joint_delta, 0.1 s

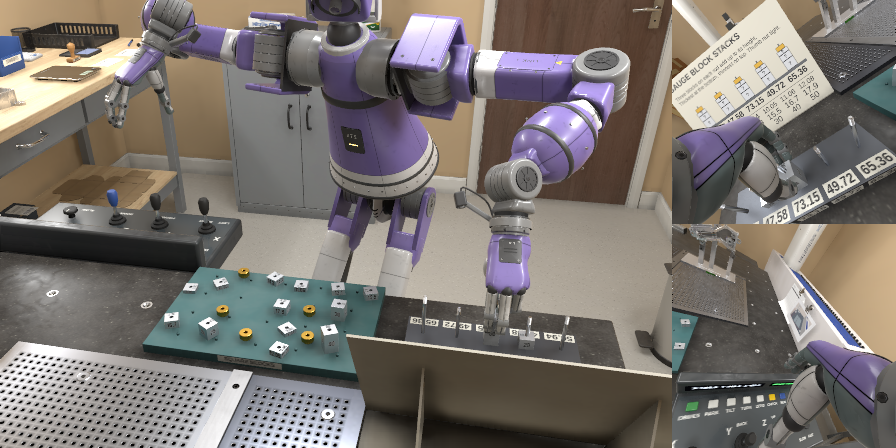R joints 130 96 -74 143 80 -93 61, 350 -332 272, 0 0 -100, 95 -30 0, 96, tips 15 -12 123, 21 106 124, 4 106 125, -13 107 122. L joints 77 100 -74 119 52 -45 60, 408 457 74, -1 0 -100, -94 -35 1, 28, tips 14 -25 125, 24 -68 126, 6 -68 125, -10 -42 56. Torso joints 440. Camera 1225 640 695, -76 -44 -48, -50 87 -1

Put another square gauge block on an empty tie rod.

L504504509505512491492505t501503500i500497500m500498500r500501506
